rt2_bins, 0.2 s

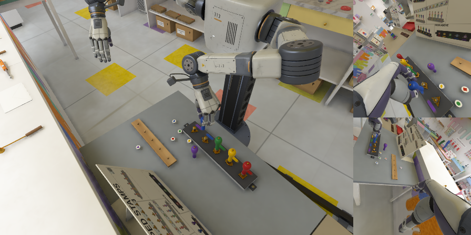R 540 -319 1113, 0 0 -100, 65 76 0, 96, tips 15 -12 123, 21 106 124, 4 106 125, -13 107 122, -28 104 102. L 473 182 991, 0 -1 -100, -32 -95 1, 20, tips 15 -29 124, 24 -62 126, 6 -65 125, -10 -43 56, -22 -41 51. Base. Camera 885 500 1638, -42 -48 -77, -71 70 -5

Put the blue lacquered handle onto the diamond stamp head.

0 128 128 128 128 128 128 0 128 128 128 128 128 128 128 128 128 128 128 128 128 128 128 132 139 121 128 128 148 242 128 128 128 128 128 128 128 128 128 128 128 128 128 128 128 128 128 128
